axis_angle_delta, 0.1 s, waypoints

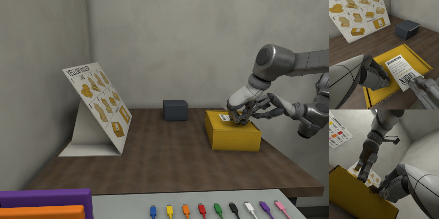R 555 -32 90, 87 -11 -48, 48 2 87, 0, tips 17 43 134, 26 55 135, 6 56 134, -11 47 60. L 601 41 85, -31 -34 -89, -95 8 31, 0, tips 18 -45 135, 26 -56 135, 6 -52 134, -11 -43 69. Base. Camera 799 795 315, 10 -96 -26, -99 -10 1

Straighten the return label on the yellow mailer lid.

right position: 0.7 0.2 0.6; rotation: -0.47 -0.04 -0.88 3.2; gripper: 0.0; thumb: 0.2 2.1 -0.9; index: -0.2 -0.6 -0.3; middle: 0.0 -0.5 -0.2; ring: 0.0 0.0 0.0
left position: -0.2 0.1 -0.4; rotation: 0.74 0.65 0.18 0.9; thumb: 0.1 -0.4 -0.1; index: 0.0 0.1 0.0; middle: 0.0 -0.1 0.1; ring: 0.0 0.0 0.1
base: -0.1 0.0 0.0
